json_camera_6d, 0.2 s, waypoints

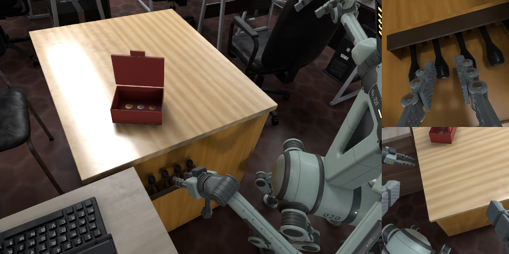R 366 -368 861, -79 58 21, -16 -51 85, 116. L -27 168 878, -45 6 89, -85 28 -45, 29. Camera 1378, 9 -68 -73
{"right": {"position": [0.366, -0.368, 0.861], "rotation": [-0.599, -0.632, -0.492, -0.156, -0.511, 0.845], "gripper": 0.116}, "left": {"position": [-0.027, 0.168, 0.878], "rotation": [0.276, 0.958, 0.080, -0.848, 0.282, -0.448], "gripper": 0.029}}

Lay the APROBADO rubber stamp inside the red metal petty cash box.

{"right": {"position": [0.366, -0.368, 0.861], "rotation": [-0.599, -0.632, -0.493, -0.155, -0.512, 0.845], "gripper": 0.116}, "left": {"position": [-0.023, 0.174, 0.892], "rotation": [0.265, 0.945, 0.192, -0.853, 0.323, -0.411], "gripper": 0.029}}
